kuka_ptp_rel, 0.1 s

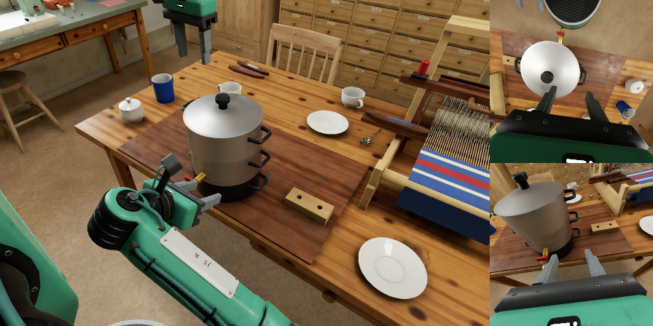R joints 36 21 -81 138 -19 -107 -110, 420 -21 187, 85 9 -52, 10 -99 -1, 54. L joints 113 36 -102 98 -71 90 -114, 586 161 378, 0 0 -100, -11 99 0, 58. Torso joints 643. Base. Camera 161 -357 661, 55 48 -68, 65 -76 0

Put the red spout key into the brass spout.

END
